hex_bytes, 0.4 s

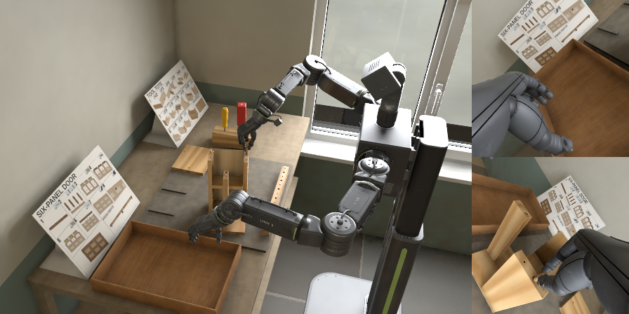R 54 1005 1455, -2 100 -3, -95 -3 -32, 0, tips 13 29 105, 14 45 106, 6 37 54, -8 36 48, -18 34 44. L -74 1084 1064, 1 100 0, 96 -1 -28, 61, tips 12 -2 105, 18 -76 105, 3 -76 105, -11 -77 102, -23 -78 91. Base. Camera 2134, 1 58 81, 100 -2 0

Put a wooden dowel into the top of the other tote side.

8097FD813800800800FFF7FF80F7F58008008008008008008008008008008008007FB7FF8038008008003C6800800800800800800800800800800800800800800800800800800
